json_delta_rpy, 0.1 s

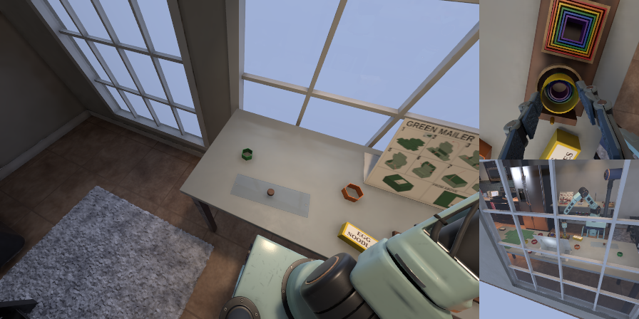R 309 -363 83, 0 1 -100, -89 -46 0, 57. Base. Camera -15 165 710, 52 24 -82, 41 -91 0

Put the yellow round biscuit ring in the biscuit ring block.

{"arm": {"position": {"x": 0.2, "y": -0.3, "z": -6.8}, "grip": 0.34}}
